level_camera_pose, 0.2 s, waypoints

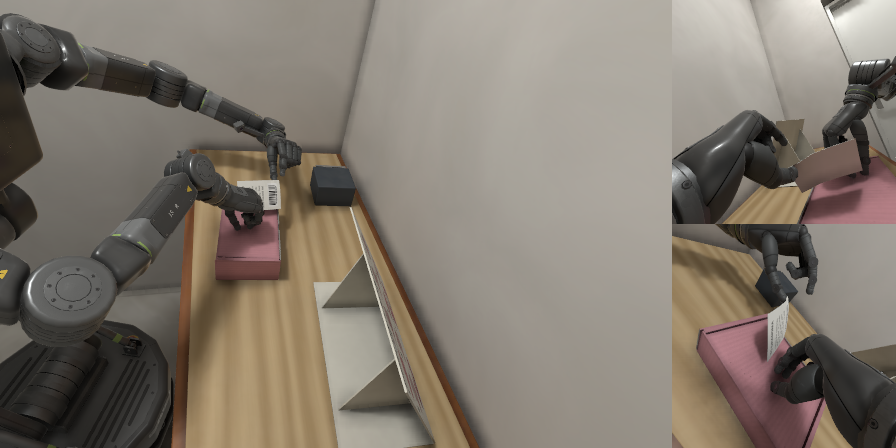R -110 616 666, 7 100 6, 81 -9 57, 11, tips 18 31 126, 24 57 125, 6 57 125, -10 40 66, -21 39 60. L -46 540 784, 12 46 -88, -39 84 39, 23, tips 13 -18 125, 15 -69 126, 7 -43 73, -10 -40 66, -21 -39 60. Base. Camera 716, 12 65 75, 98 -19 0
R473654416507600506581491557011t500500500i500500500m500500500r500500500l500500500 L488635446512546412461584539023t500500500i500500500m500500500r500500500l500500500 B500500500

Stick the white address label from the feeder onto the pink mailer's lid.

R481655417507600505582491557010t496502499i499500500m500500499 L489635446512546412461584539019t500496499
